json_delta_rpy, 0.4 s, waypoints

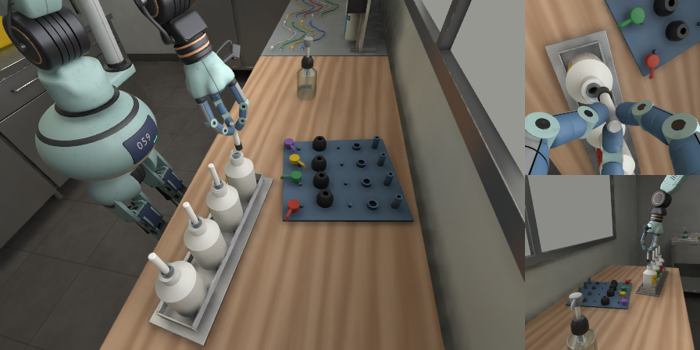R 445 -94 236, 24 0 -97, 63 -76 15, 8, tips 0 -12 147, 10 6 147, -10 6 147. Base. Camera 642 -504 556, -23 64 -73, 97 23 -10

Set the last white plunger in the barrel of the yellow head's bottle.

{"arm": {"position": {"x": -6.1, "y": -4.5, "z": 1.7}, "rotation": {"roll": -0.2, "pitch": 0.9, "yaw": 0.0}, "grip": 0.00, "thumb": {"thumb_x": 0.0, "thumb_y": 5.8, "thumb_z": -2.8}, "index": {"index_x": -6.8, "index_y": -4.0, "index_z": -3.6}, "middle": {"middle_x": 6.9, "middle_y": -4.4, "middle_z": -3.9}}}
